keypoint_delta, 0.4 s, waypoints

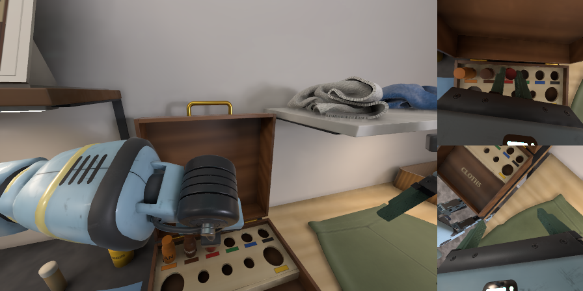R 302 217 159, -43 89 15, 34 1 94, 110. L -19 296 253, -4 87 50, 100 -1 9, 21. Base. Head -9 20. Camera 395, 0 34 94, 100 0 0

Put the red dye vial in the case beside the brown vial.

R500500500 L500515499495501500505501501
